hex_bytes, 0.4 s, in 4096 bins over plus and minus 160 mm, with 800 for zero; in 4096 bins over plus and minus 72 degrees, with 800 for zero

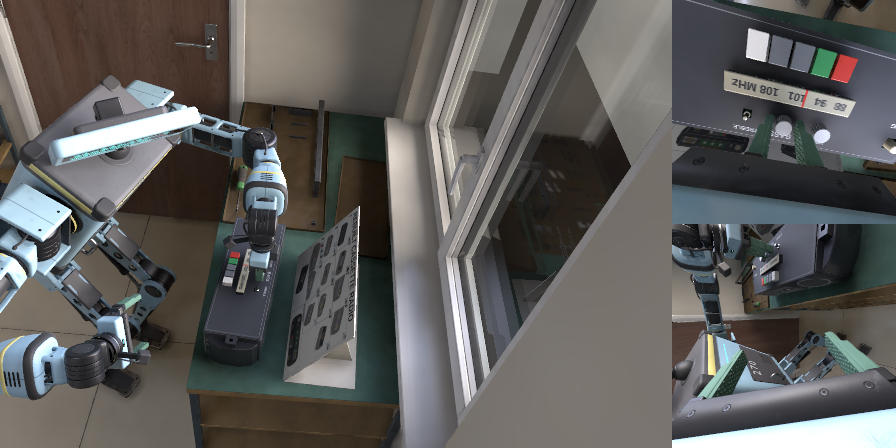R -301 1229 732, 26 52 81, 17 80 -57, 108. L -37 1331 977, 1 100 0, 10 -1 99, 29. Base. Camera 1461, 10 75 66, 99 -13 0

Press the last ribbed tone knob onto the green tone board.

80080080080080080004381D8BB67F800800800BCA800800800
